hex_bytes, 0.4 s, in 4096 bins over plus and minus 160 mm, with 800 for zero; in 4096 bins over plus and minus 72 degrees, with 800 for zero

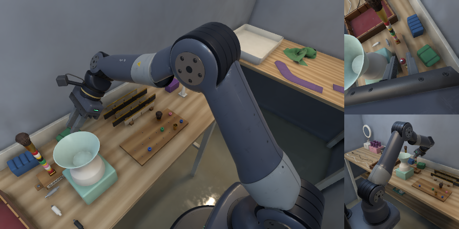R -278 494 379, -50 76 -42, -65 0 76, 23. Base. Camera 659, 6 73 68, 100 -8 0

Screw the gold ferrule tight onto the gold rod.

79D7F66AE7F080E804BDE800800800
